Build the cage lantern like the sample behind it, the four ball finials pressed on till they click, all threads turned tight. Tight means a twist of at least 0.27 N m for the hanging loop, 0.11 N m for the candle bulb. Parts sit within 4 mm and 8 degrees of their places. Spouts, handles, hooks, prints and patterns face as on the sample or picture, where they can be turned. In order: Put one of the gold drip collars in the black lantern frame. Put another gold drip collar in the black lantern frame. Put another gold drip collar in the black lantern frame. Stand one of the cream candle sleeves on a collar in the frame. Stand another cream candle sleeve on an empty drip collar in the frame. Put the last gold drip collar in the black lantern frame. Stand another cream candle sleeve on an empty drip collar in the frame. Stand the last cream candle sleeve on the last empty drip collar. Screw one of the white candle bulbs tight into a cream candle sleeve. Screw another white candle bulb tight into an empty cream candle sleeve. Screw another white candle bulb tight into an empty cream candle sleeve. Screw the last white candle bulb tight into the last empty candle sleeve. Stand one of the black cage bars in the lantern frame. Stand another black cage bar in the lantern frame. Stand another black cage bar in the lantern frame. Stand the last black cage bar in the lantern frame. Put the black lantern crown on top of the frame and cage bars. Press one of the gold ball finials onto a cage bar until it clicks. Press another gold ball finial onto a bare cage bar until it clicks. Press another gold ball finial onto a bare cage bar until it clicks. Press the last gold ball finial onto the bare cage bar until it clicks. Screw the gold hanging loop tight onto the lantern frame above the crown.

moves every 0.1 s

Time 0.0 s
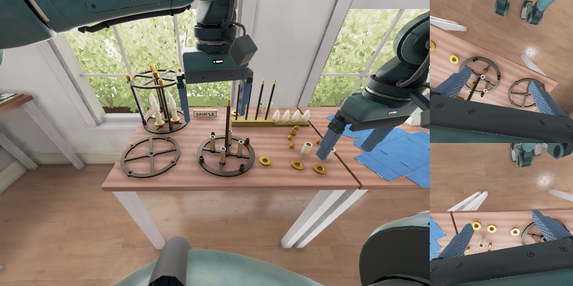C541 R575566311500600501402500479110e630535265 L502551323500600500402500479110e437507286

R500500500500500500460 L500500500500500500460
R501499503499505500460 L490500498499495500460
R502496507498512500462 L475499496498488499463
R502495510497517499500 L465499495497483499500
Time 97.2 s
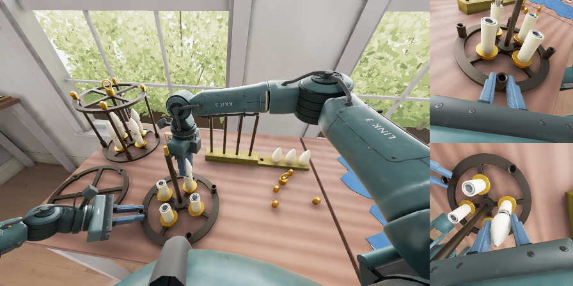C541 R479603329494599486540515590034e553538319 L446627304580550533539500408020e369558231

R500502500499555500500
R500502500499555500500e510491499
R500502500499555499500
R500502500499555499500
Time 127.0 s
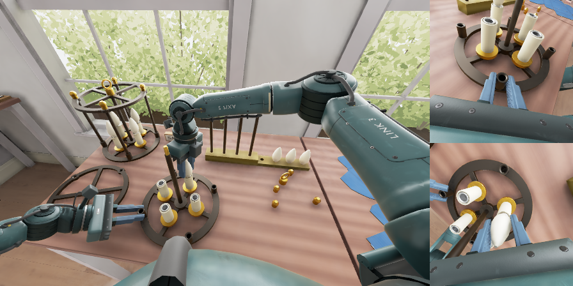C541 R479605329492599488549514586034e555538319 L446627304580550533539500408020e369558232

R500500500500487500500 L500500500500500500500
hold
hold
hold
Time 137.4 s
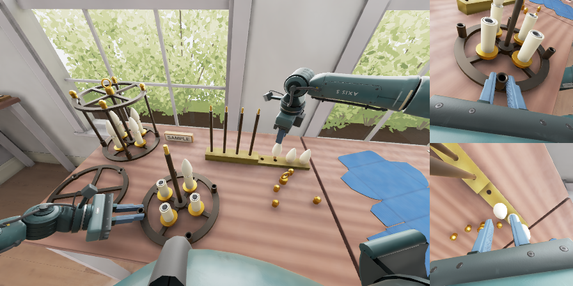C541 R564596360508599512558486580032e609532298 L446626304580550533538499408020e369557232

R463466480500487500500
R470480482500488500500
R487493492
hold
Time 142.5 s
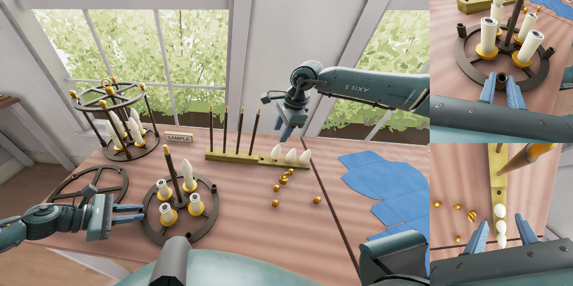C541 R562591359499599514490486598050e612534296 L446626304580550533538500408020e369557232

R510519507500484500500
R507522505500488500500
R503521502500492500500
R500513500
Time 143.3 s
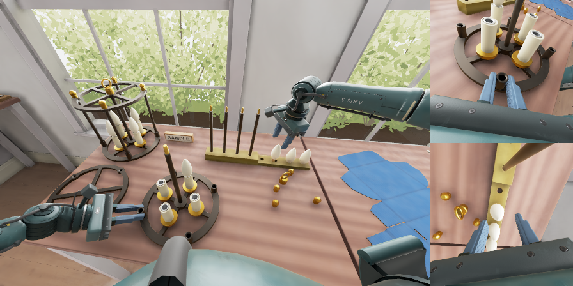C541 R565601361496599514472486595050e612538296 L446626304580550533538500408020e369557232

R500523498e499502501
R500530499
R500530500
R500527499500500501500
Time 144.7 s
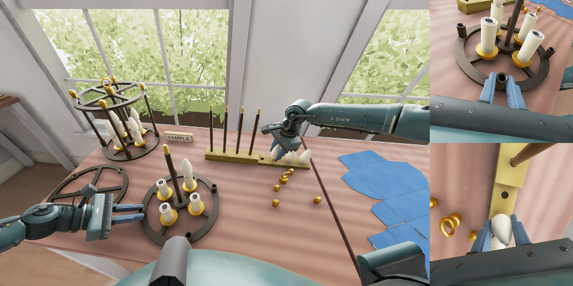C541 R564618361496599514472485595034e611542298 L446626304580550533538500408020e369557232

hold
hold
R500500500500500500504
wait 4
R497485497
R492471493500499500500
R480466483
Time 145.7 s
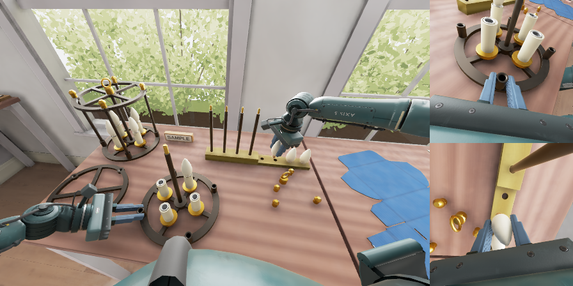C541 R562610359495599514471485595034e612540297 L446626304580550533538500408020e369557232

R469471472
R463474466499500500500
R462477465
R461479465499499500500e490487508
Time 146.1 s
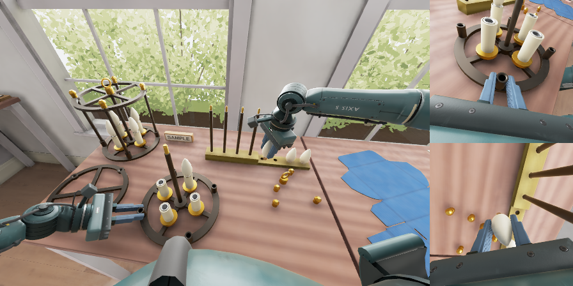C541 R548601347496599514471485595034e611537297 L446626304580550533538499408020e369557232

R460480464e486486511
R459482464499497500500e483487513
R459484464499496500500e479488515
R459485465499495500500e474488517
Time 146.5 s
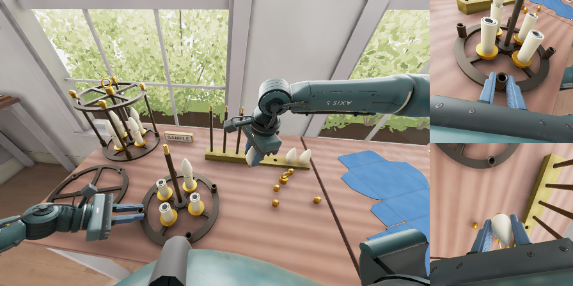C541 R531593332495599514467486593034e604531302 L446626304580550533538499408020e369557232

R459486465500493500500e471486517
R458489464500491499500
R457490464500491499500
R456491465500490499500
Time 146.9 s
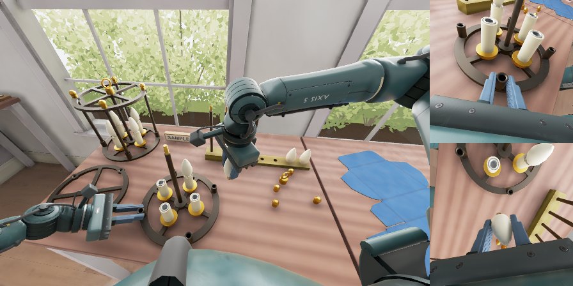C541 R510587315495599513455486588034e589525310 L446626304580550533538499408020e369557232

R455492467500489500500
R452493471500489500500e448488512
R450494476500490500500e446489508
R447495483500490501500e445494505
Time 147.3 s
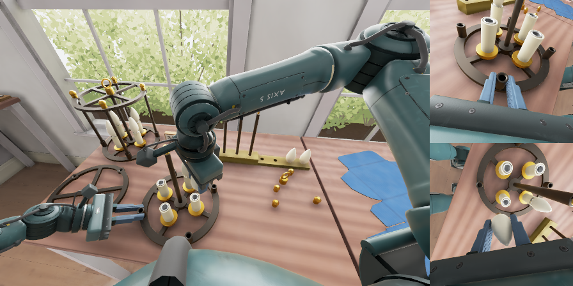C541 R489584303494599513441486580034e566520315 L446626304580550533538499408020e369557232

R446498490499491501500e448502503
R448510496499492502500e451509501
R456524499499492502500e459515500
R473531501e474517501
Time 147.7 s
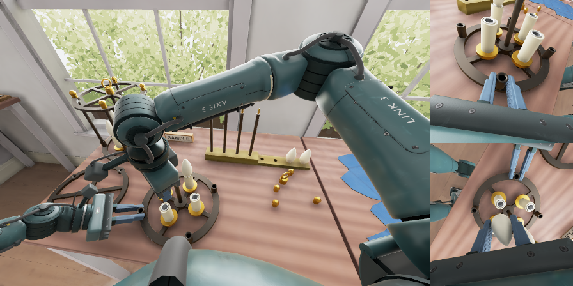C541 R470588301491599510433487573034e545523316 L446626304580550533538499408020e369557232

R489530501500497501500e488516502
R498519501e497512502
R501507501
hold
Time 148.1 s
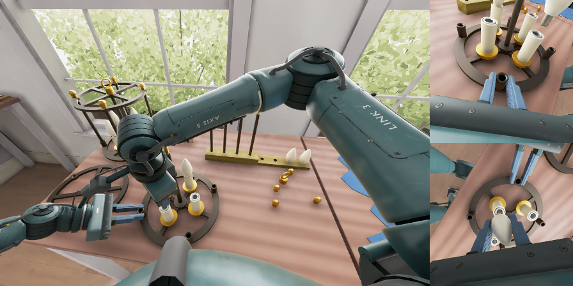C541 R467597301490599510431486571034e542528317 L446626304580550533538500408020e369557232

hold
R499504501
R498509502
R499511501500500501500
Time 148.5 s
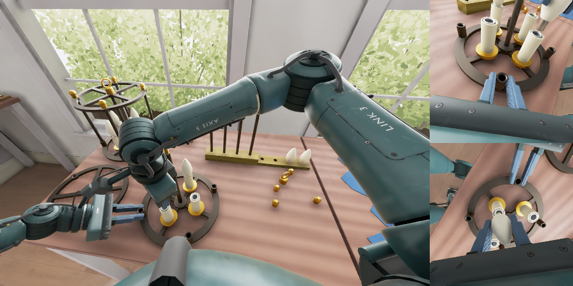C541 R466599302490599510432486572034e542529317 L446626304580550533538500408020e369557232

R500510500
R500508500
R500508500
hold
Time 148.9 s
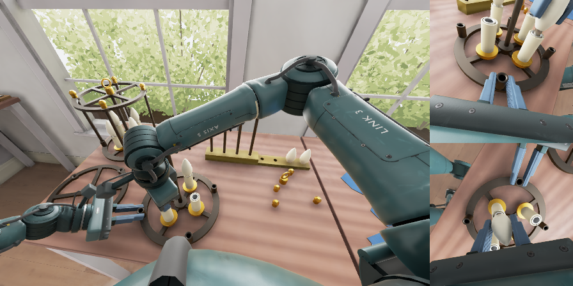C541 R466602302489599510432486572034e542531317 L446626304580550533538500408020e369557232

hold
R501502501500522500500
R501502501501544499500
R501502501501554499500
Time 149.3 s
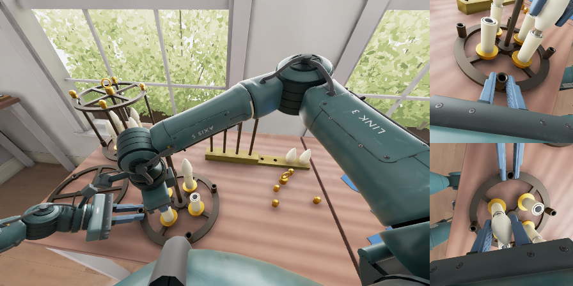C541 R466602302495599513466486593034e539531317 L446626304580550533538500408020e369557232

R502502501501555500500
R502501501501554500500
R502501501501555500500e488497496
R502501501501555500500
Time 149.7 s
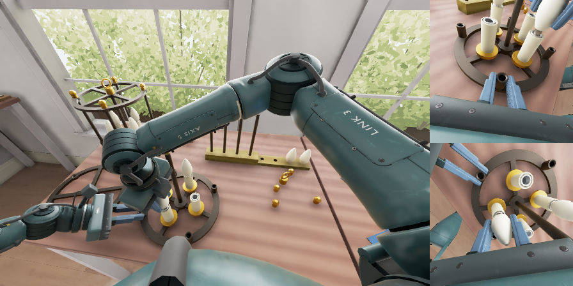C541 R467602302505599513543486589034e534530315 L446626304580550533538500408020e369557232

R501501501501554499500
R501501501501554499500
R501500501501550500500
R501500501501532499500
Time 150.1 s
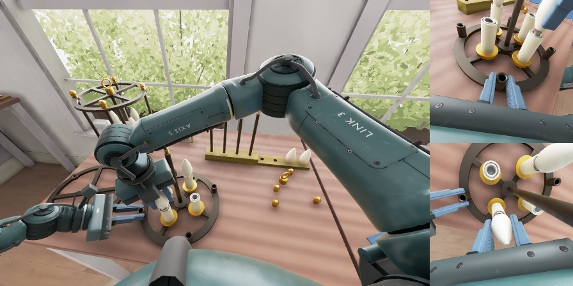C541 R467603302512599505592487538034e531530314 L446626304580550533538500408020e369557232

hold
hold
R501500501501500499500
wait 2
R501500502501477499510
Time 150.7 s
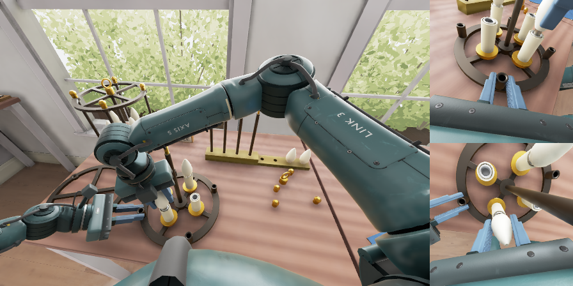C541 R467603301513599505593487533034e531530314 L446626304580550533538500408020e369557232

R500500502501455499507
R500500501500446499500e505496501
R499500500500445500500
R499500500500446500500
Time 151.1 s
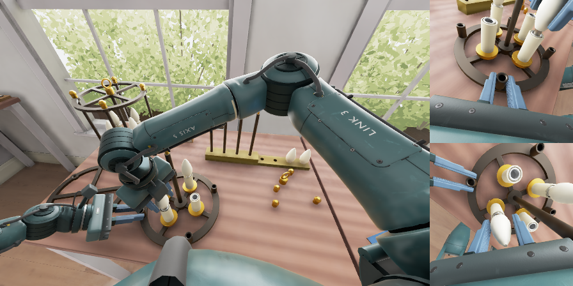C541 R467603302508599512557486581041e533530315 L446626304580550533538500408020e369557232

R499500499500446500500
R499500499500446500500
R499500499500445500500
R499500499500446500500
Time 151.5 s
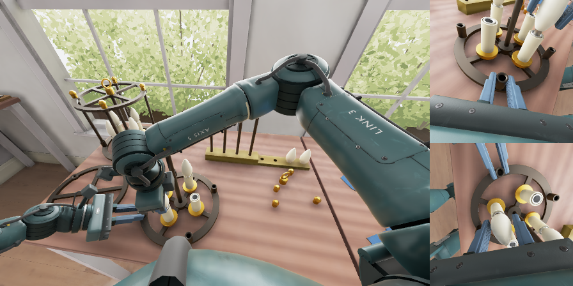C541 R467603302495599514471485595041e538531316 L446626304580550533538500408020e369557232

R499500500500446500500
R500500499500446500500
R500500499500446500500
R499500499500446500500e509504502
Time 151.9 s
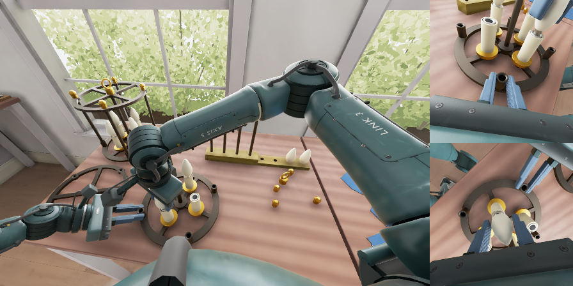C541 R466603302486599507412485545041e544533318 L446626304580550533538500408020e369557232

R499500499500450500500
R500500500500468500500
hold
hold
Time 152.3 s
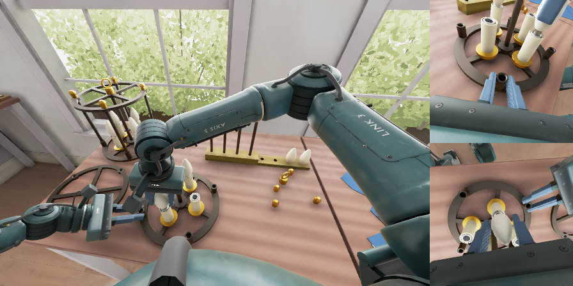C541 R466603302485599500401485499041e546535318 L446626304580550533538500408020e369557232

hold
R500500500500522499486
R500500501500544499500
R500500501500554500500
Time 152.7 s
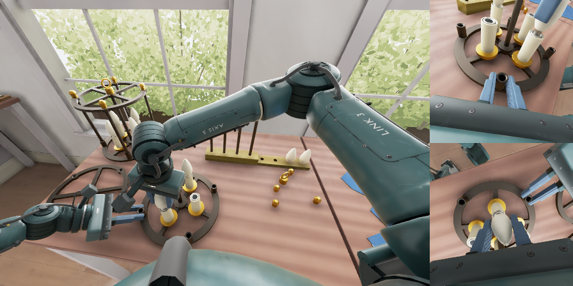C541 R466603302486599505406486530034e544533318 L446626304580550533538500408020e369557232

R501500501501554500500
R501500501501555500500
R501500501500555500500
R501500501500554501504e487495496
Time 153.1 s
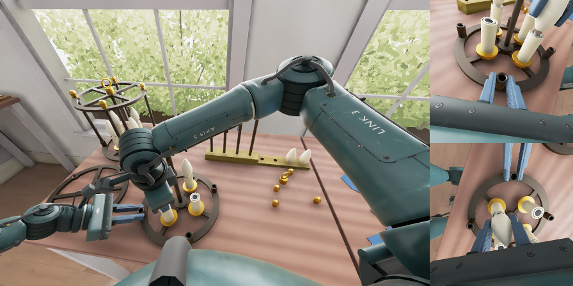C541 R467603302494599513456486589034e539531317 L446626304580550533538499408020e369557232

R501500501501554500500
R501500501501555500500
R501500501501554500500
R501500501501555500500
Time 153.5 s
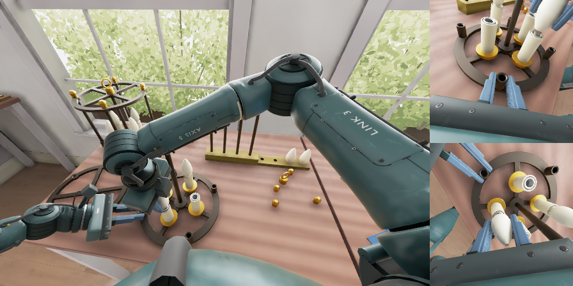C541 R467603302505599513533486593034e533530315 L446626304580550533538499408020e369557232

R501500501501554500500
R501500502501555500500
R501500502502552500500e496497498
R500500502502533500500
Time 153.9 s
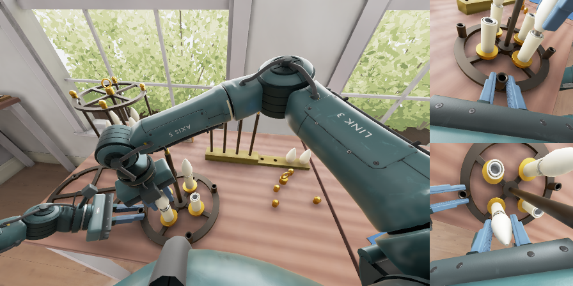C541 R467603301512599506589486543034e531531314 L446626304580550533538500408020e369557232

hold
hold
hold
R500500502501478500510
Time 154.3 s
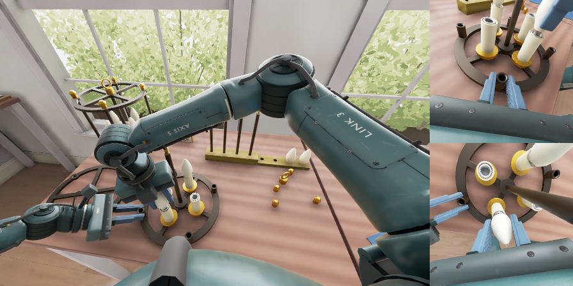C541 R467603301513599505593486533034e530530314 L446626304580550533538500408020e369557232

R500500502501455500507
R500500502501445499500
R499500500500445499500
R499500500500446500500
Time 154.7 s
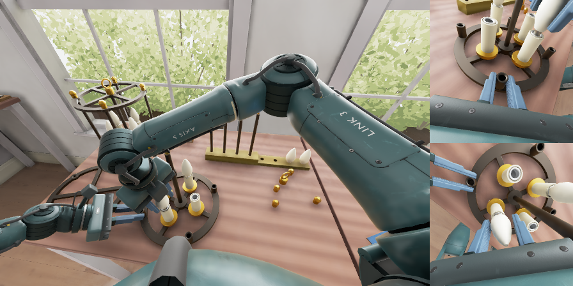C541 R467603302507599513548485586041e532530315 L446626304580550533538500408020e369557232

R500500500500445500500
R499500500500445500500
R499500499499446500500
R499500499499446500500e513500503
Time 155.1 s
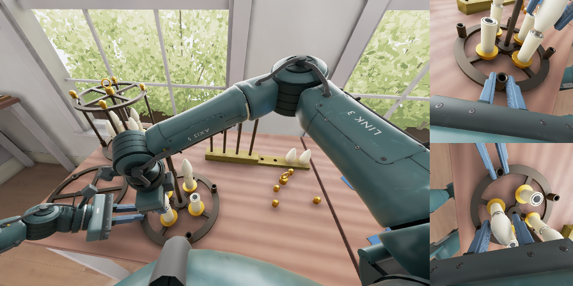C541 R467603302497599515481485597041e538531316 L446626304580550533538500408020e369557232

R499500499500445500500
R499500499500446500500
R499500499500446500500
R500499500500446500500
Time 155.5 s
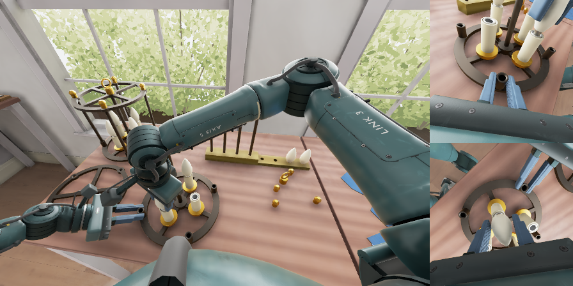C541 R466603302487599507412485546041e543533318 L446626304580550533538500408020e369557232

R500500499500449500500
R500500499500467500500
hold
R500500500
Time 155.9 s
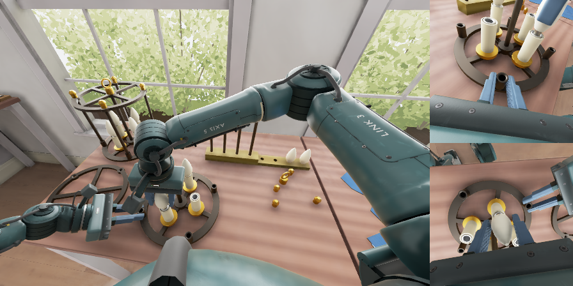C541 R466603302485599500401485499041e545535318 L446626304580550533538500408020e369557232

R500500500500500500500
hold
R500500500500504500486
R500500501500522500500
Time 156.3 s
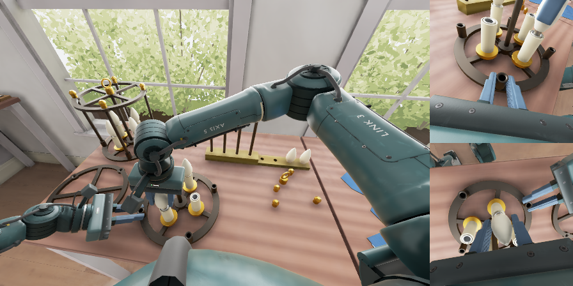C541 R466603302485599501401485504034e545535318 L446626304580550533538500408020e369557232

R500500501500542500500
R500500501500553500500
R500500501500554500500e487489496
R500501501500554500500
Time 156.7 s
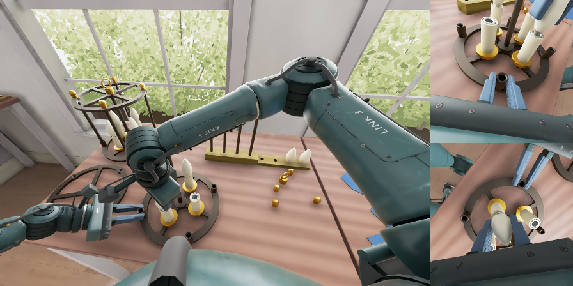C541 R466603302489599510424485564033e542532317 L446626304580550533538500408020e369557232

R501501501500555500500
R501501501500554500500
R501501501500554500500
R501500501500555500500
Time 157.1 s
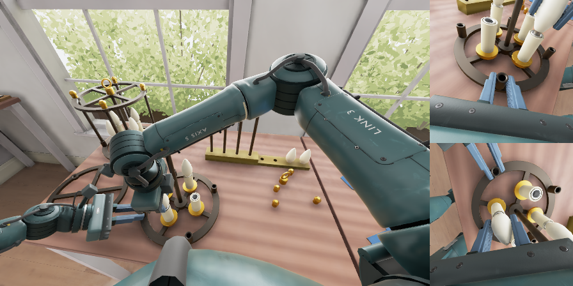C541 R467603302500599515504485599033e536530316 L446626304580550533538499408020e369557232

R501500501501554500500
R501500501501555500500
R501500501501555500500
R501500501501554500500
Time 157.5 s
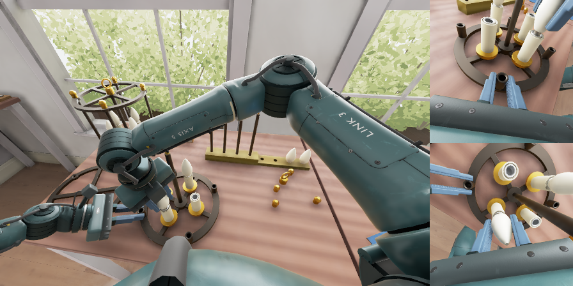C541 R467603302510599510574486566033e532531314 L446626304580550533538499408020e369557232

R500500501501551500500e495499498
R500500502501532500500
R500500502501512500500
hold
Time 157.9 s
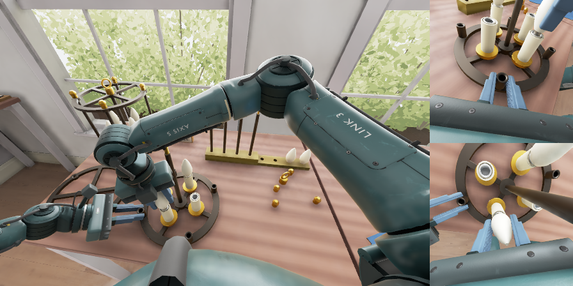C541 R467603301513599505593486533033e530531314 L446626304580550533538500408020e369557232

hold
R500500502501478500510
R500500503500455500507
R500500503500445500500
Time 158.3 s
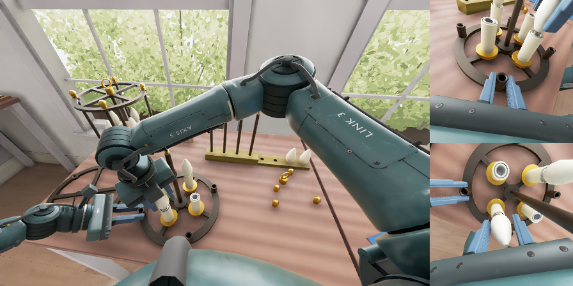C541 R467603302510599510572486568040e531531314 L446626304580550533538500408020e369557232

R500500500500445500500
R499500499500445500500
R499500500500446500500e511498503
R499500499500446500500
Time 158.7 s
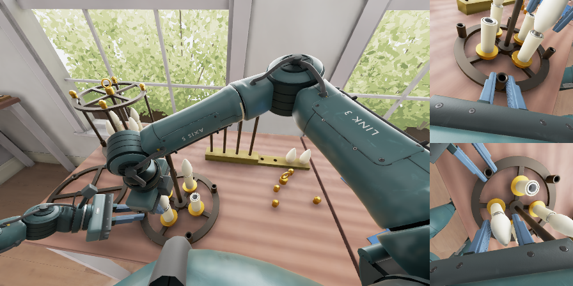C541 R467603302501599515511485598040e535531315 L446626304580550533538500408020e369557232

R499500499500446500500
R499500499500446500500
R499500500500446500500
R499500499500445500500
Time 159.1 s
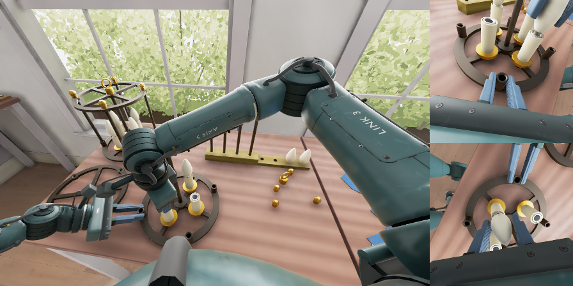C541 R466603302489599511429485569040e541532317 L446626304580550533538500408020e369557232

R500500499500446500500
R500500499500446500500
R499500499500450500500
R499500500500468500500
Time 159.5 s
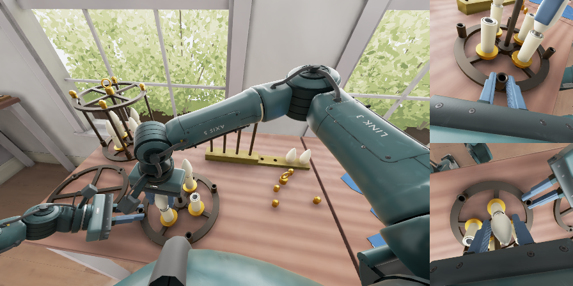C541 R466603302485599501401485503040e545535318 L446626304580550533538500408020e369557232

R500500500500487500500
hold
hold
R500500500500523499486e497492499
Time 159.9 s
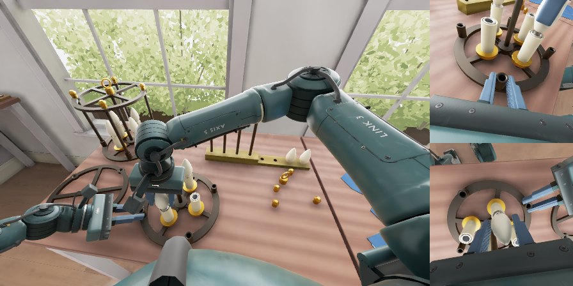C541 R466603302485599501401485502040e546536318 L446626304580550533538500408020e369557232

R500500500500545499500
R500500500500554500500
R500501501500555500500
R500501501500554500500
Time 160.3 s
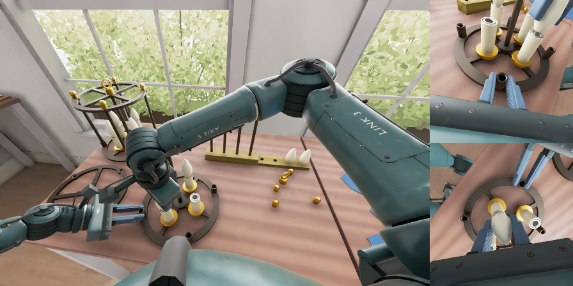C541 R466603302490599511432486571033e542532317 L446626304580550533538499408020e369557232

R500501501501554500500
R500501501501554500504e485493495
R500501501501555501500
R501501501501555501500
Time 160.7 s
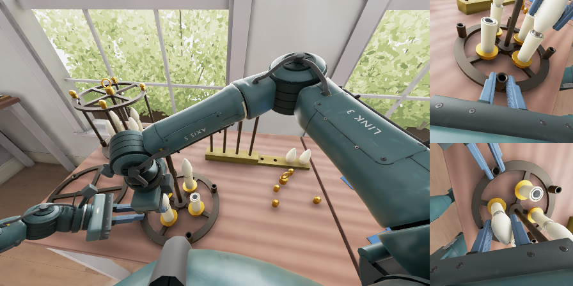C541 R467603302501599514504486599033e536530316 L446626304580550533538499408020e369557232

R500501501501555500500
R500501501501555500500
R500501501501555500500
R500500502502555500500
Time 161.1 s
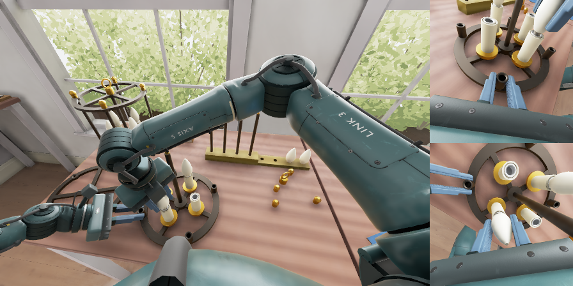C541 R467603301511599509574486566033e531531314 L446626304580550533538500408020e369557232

R500500502502551500500
R500500502501532500500
R500500502501512500500
hold
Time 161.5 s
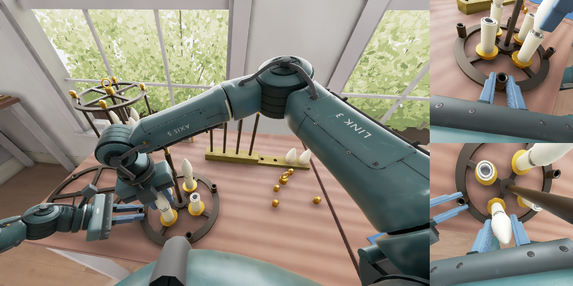C541 R467603301513599504593486533033e530531314 L446626304580550533538500408020e369557232

hold
R500500503501478499510
R500500503501455500507
R500500501500446500500
